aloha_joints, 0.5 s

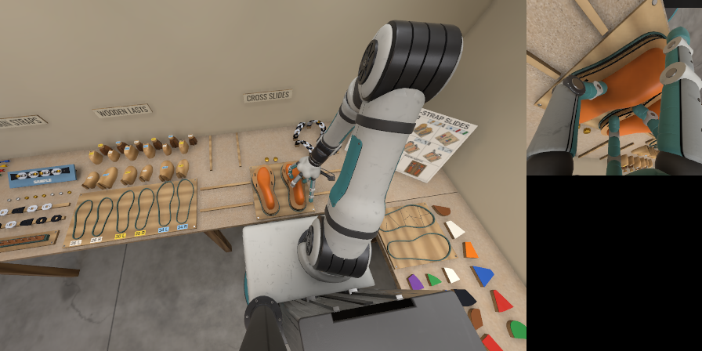R joints 19 28 134 32 29 -137, 394 -45 79, -3 28 -96, 4 96 28, 52, tips 0 -30 147, 100 -33 140, 23 29 146, -21 28 146, -90 -30 145. Torso joints 773. Base. Camera 8 176 862, 49 -7 -87, -15 -99 0
[0.328, 0.487, 2.346, 0.567, 0.500, -2.392, 0.33, 0.000, -0.030, 0.147, 0.100, -0.033, 0.140, 0.023, 0.029, 0.146, -0.021, 0.028, 0.146, -0.090, -0.030, 0.145, 0.773, 0.000, 0.000, 0.000]

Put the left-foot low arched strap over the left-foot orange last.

[0.301, 0.479, 2.201, 0.366, 0.574, -1.480, 0.32, 0.000, -0.033, 0.147, 0.112, -0.036, 0.130, 0.020, 0.027, 0.147, -0.020, 0.027, 0.147, -0.112, -0.036, 0.130, 0.773, 0.000, 0.000, 0.000]
